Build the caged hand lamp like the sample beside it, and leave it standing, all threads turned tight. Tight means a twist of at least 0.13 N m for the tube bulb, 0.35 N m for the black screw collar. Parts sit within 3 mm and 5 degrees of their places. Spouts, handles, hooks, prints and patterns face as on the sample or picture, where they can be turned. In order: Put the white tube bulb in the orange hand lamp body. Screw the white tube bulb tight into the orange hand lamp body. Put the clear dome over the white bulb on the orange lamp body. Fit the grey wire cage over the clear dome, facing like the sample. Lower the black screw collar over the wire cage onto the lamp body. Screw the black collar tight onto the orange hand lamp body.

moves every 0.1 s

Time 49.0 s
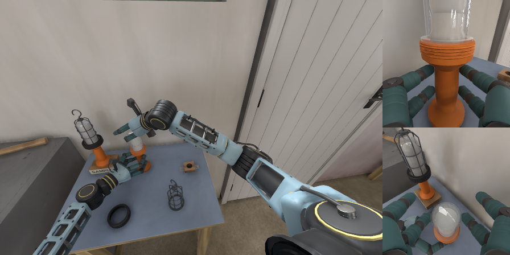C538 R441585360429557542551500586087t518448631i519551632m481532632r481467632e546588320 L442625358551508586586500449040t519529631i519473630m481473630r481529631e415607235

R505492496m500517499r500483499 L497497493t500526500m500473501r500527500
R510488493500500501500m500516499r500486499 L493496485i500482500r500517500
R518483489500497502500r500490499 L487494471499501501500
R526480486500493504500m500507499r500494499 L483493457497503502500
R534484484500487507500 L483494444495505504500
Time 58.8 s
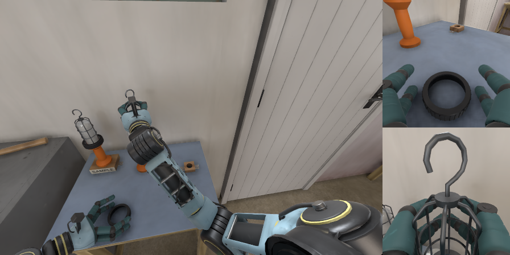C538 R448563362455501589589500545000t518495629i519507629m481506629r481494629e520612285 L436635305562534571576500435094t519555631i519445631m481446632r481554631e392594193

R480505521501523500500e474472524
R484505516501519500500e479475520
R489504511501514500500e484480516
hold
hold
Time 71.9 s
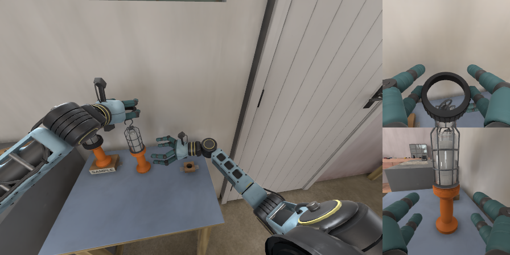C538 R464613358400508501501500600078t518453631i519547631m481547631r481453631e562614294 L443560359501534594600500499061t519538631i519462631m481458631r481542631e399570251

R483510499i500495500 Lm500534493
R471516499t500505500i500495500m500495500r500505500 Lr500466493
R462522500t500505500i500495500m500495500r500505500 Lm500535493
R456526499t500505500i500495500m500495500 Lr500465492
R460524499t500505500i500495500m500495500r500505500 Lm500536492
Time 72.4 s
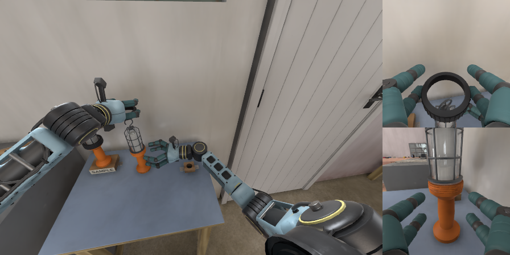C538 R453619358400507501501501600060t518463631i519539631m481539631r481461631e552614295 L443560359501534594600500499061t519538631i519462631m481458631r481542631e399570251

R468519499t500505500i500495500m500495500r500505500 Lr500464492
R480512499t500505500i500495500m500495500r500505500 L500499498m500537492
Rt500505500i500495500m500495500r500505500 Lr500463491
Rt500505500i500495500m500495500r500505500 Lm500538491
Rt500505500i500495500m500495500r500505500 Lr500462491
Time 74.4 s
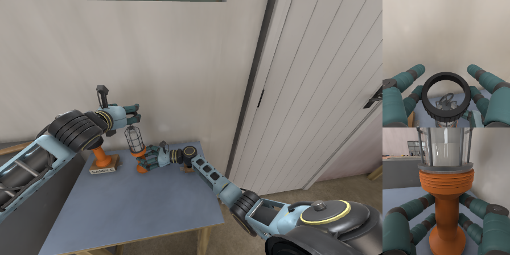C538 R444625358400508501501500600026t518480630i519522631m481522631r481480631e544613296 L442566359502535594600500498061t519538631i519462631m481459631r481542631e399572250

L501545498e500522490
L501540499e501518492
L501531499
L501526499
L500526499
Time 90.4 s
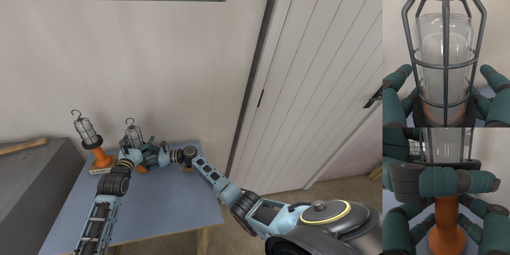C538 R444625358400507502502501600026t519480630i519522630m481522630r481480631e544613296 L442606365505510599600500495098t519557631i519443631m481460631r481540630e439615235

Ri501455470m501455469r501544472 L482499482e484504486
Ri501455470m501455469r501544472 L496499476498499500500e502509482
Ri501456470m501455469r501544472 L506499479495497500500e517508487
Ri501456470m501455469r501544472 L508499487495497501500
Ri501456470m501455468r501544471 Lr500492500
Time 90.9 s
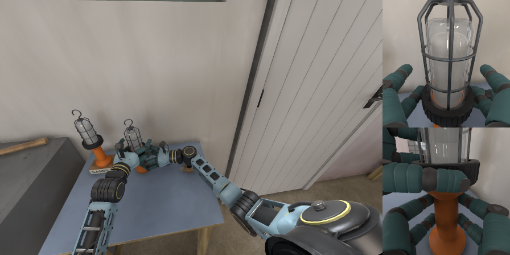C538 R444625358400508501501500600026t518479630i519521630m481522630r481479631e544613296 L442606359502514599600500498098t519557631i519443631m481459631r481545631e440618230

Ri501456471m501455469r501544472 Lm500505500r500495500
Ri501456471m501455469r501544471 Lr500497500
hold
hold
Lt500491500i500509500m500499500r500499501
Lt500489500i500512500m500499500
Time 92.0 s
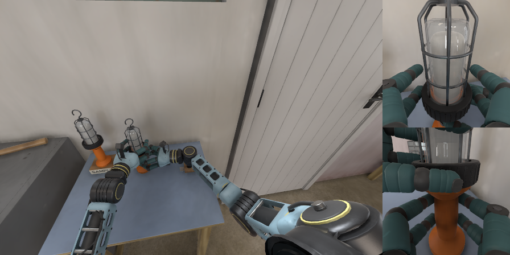C538 R444625358400508501501501600026t518479630i519521630m481521630r481479631e544613296 L442606358504515599600500496061t519539632i519463632m481459631r481544631e439618230

L500499499500504500500t500469493i500547485m500551481r500448482
L500499499500504500500t500504500i500492500m500502500r500495500
L500499498500506500500t500508500i500487500m500502500r500494500
L500499499500509500500t500509501i500485500
L499499499500512500500i500491500m500505500r500492500
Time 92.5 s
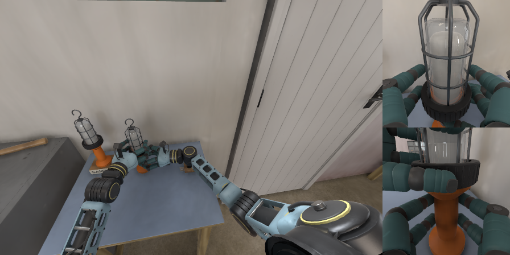C538 R444625358400508502502501600026t518479630i519521630m481521630r481479631e544613296 L443606358510516598599500489060t519538631i519462631m481457631r481543631e433616230

L499499499500516500500t500501500i500498500m500506500r500491499
L499499499500518500500t500499500i500502500m500507500r500490499
L499499499500519500500t500498500m500509500
L498499498500518500500m500510500r500490499
L496499498m500512501
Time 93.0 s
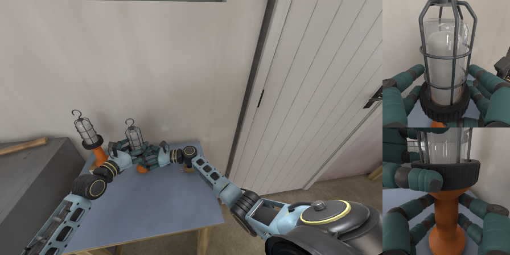C538 R444625358400508502502501600026t518479630i519521630m481521630r481479631e545613296 L444606358535515592593500465062t519539631i519461631m481456631r481541631e411606232

Lm500513500r500490500
Lm500514500r500489500
Lr500487500
L500499499500501500500m500513499r500486499
Lm500514499r500484499
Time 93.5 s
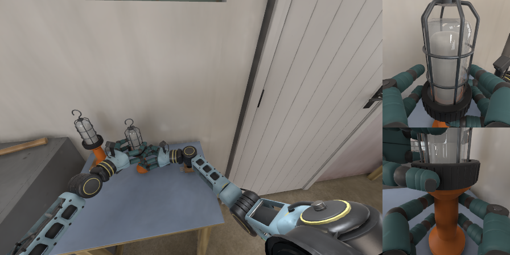C538 R444625358400508502502501600026t518479630i519521630m481521630r481479631e544613296 L443606358538515591592500462062t519539631i519461631m481459631r481544631e406601233

hold
Lm500514499r500482499
Lm500515499
L502500498500504500500r500481499
L500500499499509501500m500516498r500480498
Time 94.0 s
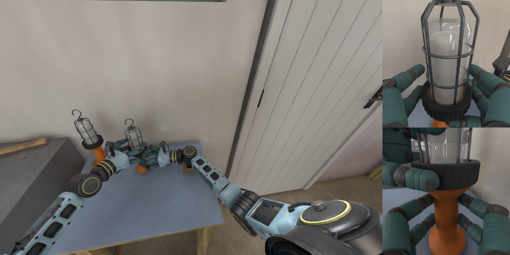C538 R444625358400508502502501600026t518479630i519521630m481521630r481479631e544613296 L443606358540515590591500460062t519539631i519461631m481458631r481543631e405600233

L499500500499515501500r500479498
L498500500500520500500m500518498r500479498
L499499499501522500500r500478498
L500499499501517499500m500518498r500476497
hold
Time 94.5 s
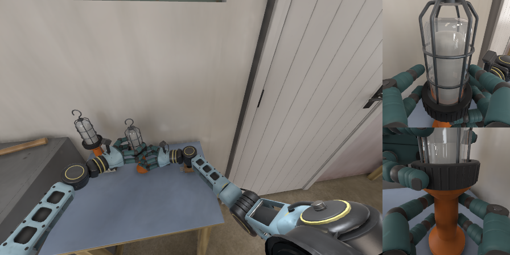C538 R444625358400508502502501600026t518479630i519521630m481521630r481479631e544613296 L443606358560516578580500439061t519539631i519461631m481459631r481543631e406598238

L500499498501505500500m500519498r500475497
Lr500474496
Lm500520498
Lr500473496
L500499499500500500500m500521498
Lm500522498r500472495
Lr500471495
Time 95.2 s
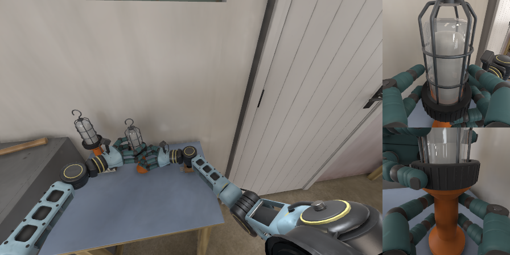C538 R444625358400508502502501600026t518479630i519521630m481521630r481479631e544613296 L443606358562515577578500438061t519539631i519461631m481458631r481542631e407598239

Lm500523498
L500499499500505500500m500524497r500470494
L499500500500512501500
L499499500500515500500m500525497r500469494
L500499499500512500500
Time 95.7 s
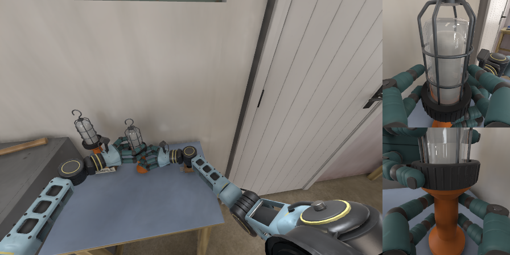C538 R444625358400508502502501600026t518479630i519521630m481521630r481479631e544613296 L443606358569515570571500430061t519539631i519461631m481458631r481542631e408597242

Lm500526497r500468493
Lm500527496r500467493
Rt500531484i501457471m501456469r501545470
Lm500528496r500466492
L500499499500503500500
L500499499500509501500m500529496
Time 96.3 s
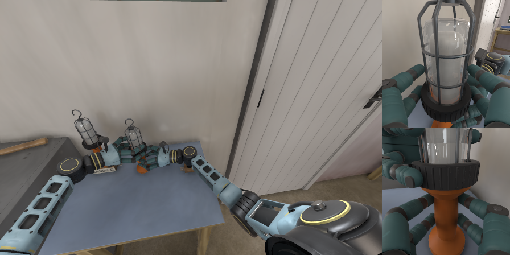C538 R444625358400508502502500600026t518479630i519521630m481521630r481479631e545613296 L443606358572515568568500427061t519539631i519461631m481458631r481542631e409596244

L499499500500515500500m500530495r500465491
L500499499500514500500
Ri501457472m501456470r501545470 L500499499500510500500m500531495r500464491
Lr500463491
hold
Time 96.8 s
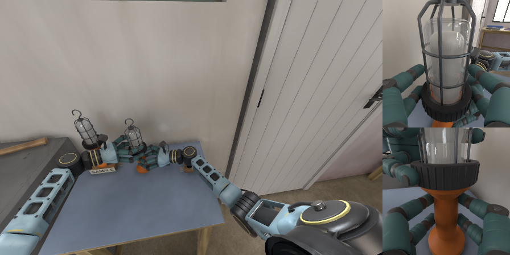C538 R444625358400508503503501600026t518479630i519521630m481521630r481479631e545613295 L443606358580515558559500419061t519539631i519461631m481458631r481542631e412591251

Lm500532495
Lm500533494r500462490
Rt500517494i501476490m501475489r501527489 L501499498500500500500
Rt500499500i500499500m500501500r500501500 L501499498500497500500
R501499498t500498500i500502500m500502500r500498500 L501499497500496500500m500534494
R501498498t500496500i500504500m500504500r500496500 L501499497501496500500m500535493r500461490
Rt500490500i500510500m500510500r500488499
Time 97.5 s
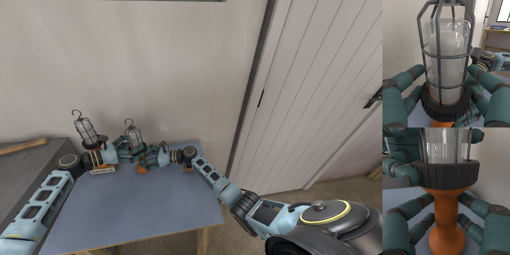C538 R444625358400508502502501600032t518476631i519524630m481524630r481476632e545613296 L443606358578515561562500422061t519539631i519461631m481458631r481541631e411593248

Rt500479500i500523500m500523501r500479499 Lm500536493r500461490
R503498499500501500500t500483500i500519501m500519501r500482499 L500499499500503500500
R507499498500502500500i500512501m500512501r500489500 L500499500500508500500m500537492r500460490
R515499496500505500500i500504500r500496500 L500499500500513501500m500538492
R524499494500509500500r500499500 L499499501500516501500
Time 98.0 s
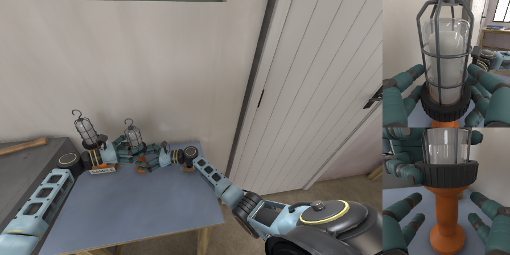C538 R446625358400508504504500600070t518457631i519543631m481543631r481457631e547614295 L443606358581515557557500418061t519539631i519461631m481458631r481541631e413590252

R534498491500512500500 L501498499500514500500m500539491r500460489
R543495487501513500500 L503498496500509500500m500540491
R548490484500513501500 L504498494500505500500m500540490r500459489e515476517
R546487481500512501500 Lm500541490e507490507
R540486483500510501500 L501498496
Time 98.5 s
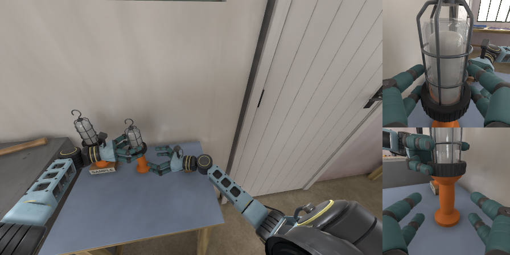C538 R462623354403508521521501598070t518457631i519543631m481543631r481457631e563619282 L443606358588515546546500411061t519539631i519461631m481458631r481541631e421576263

R530489486 Lm500542489r500458489
R519492491501504500500 L501498497
R510495495 Lm500543489e501499502
hold
R501499498500500501500 Lm500544488r500457488
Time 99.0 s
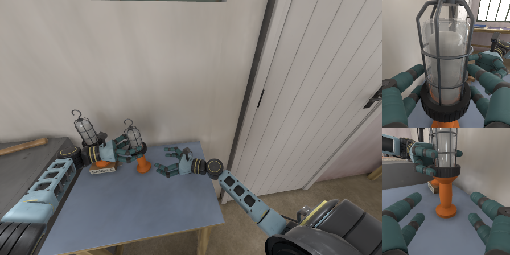C538 R470620350404508527528500596070t518457631i519543631m481543631r481457631e571618276 L443606358588515545546500411061t519539631i519461631m481458631r481541631e421576264

hold
hold
hold
Lt500505500i500496500m500540491r500461491e502496503
Lt500517500i500484500m500529498r500472498
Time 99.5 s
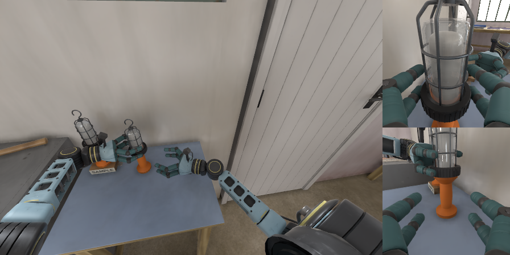C538 R470620350404507527527500596070t518457631i519543631m481543631r481457631e571618275 L443606358588515545546500411062t519539631i519461631m481458631r481541631e421576264

Lt500521499i500479500m500522502r500479502e499502500
Lt500516499m500518503r500482503
Lm500515503r500486503
Lm500511502r500489502
Lm500508502r500492502
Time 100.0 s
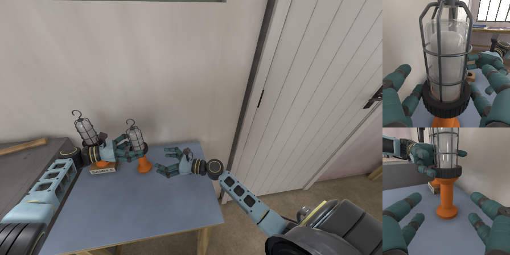C538 R470620350404507527527500596070t518457631i519543631m481543631r481457631e571618275 L443606358588515545546500411103t519559631i519440631m481457636r481543636e421576264

Lm500504501r500496501
Lm500501500r500499500
Lm500498499r500502499
Lm500495498r500505498
Lm500492498r500508498
Lm500488497r500512497
Lm500488497r500512497
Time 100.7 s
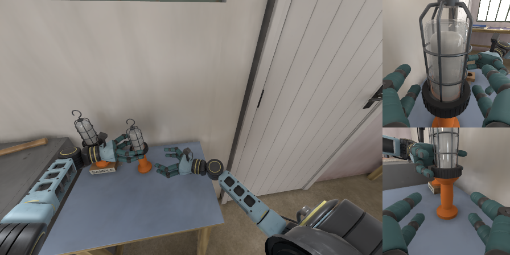C538 R470620351404507527527500596070t518457631i519543631m481543631r481457631e571618275 L443606358588515545546500411103t519560631i519440631m481448633r481552633e421576264

Lm500490497
L496498497500499500500r500506498
L492497493500497501500
L485494487498494502500
L479491479497491505500
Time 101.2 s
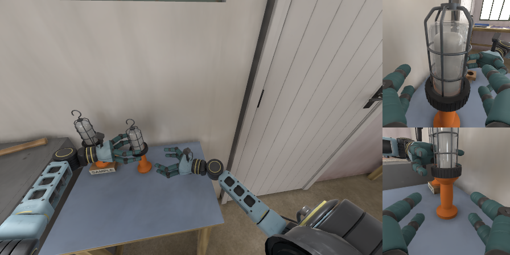C538 R470620350404507527527500596070t518457631i519543631m481543631r481457631e571618275 L440605356586518549549500413103t519560631i519440631m481440631r481560631e417583259

L476486473494489508500
L476483472492489512500
L478482472490490514500
L479482474489491515500
L481483476489492515500
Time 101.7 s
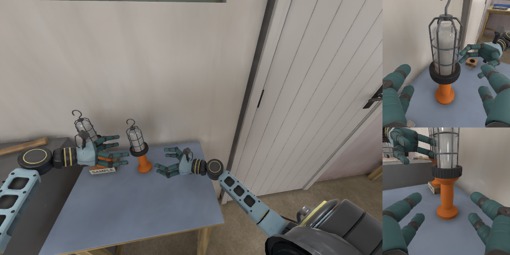C538 R470620351404507527527500596070t518457631i519543631m481543631r481457631e571618276 L430599346573538557562499421103t519560631i519440631m481440631r481560631e403592241

L482484478490493514500
L486487483492494511500
L490491487494496508500
hold
L498497496
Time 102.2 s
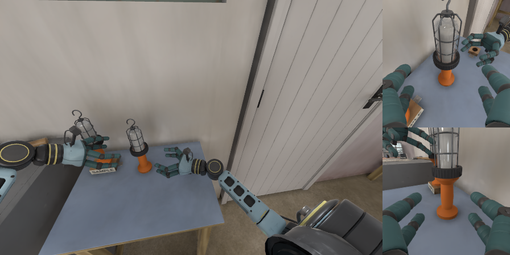C538 R470620351404507527527500596070t518457631i519543631m481543631r481457631e571618276 L425596341563553557567500426103t519560631i519440631m481440631r481560631e395588236

hold
hold
hold
hold
hold
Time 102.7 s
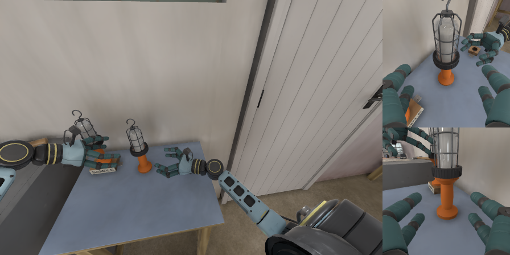C538 R470620351404507527527500596070t518457631i519543631m481543631r481457631e571618276 L425596341563553557567500426103t519560631i519440631m481440631r481560631e395587236

hold
hold
hold
hold
hold
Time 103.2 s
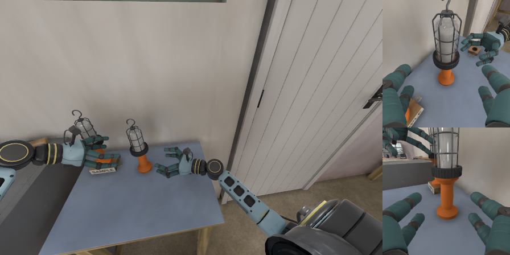C538 R470620351404507527527500596070t518457631i519543631m481543631r481457631e571618276 L425596341563553557567500426103t519560631i519440631m481440631r481560631e395587236

done
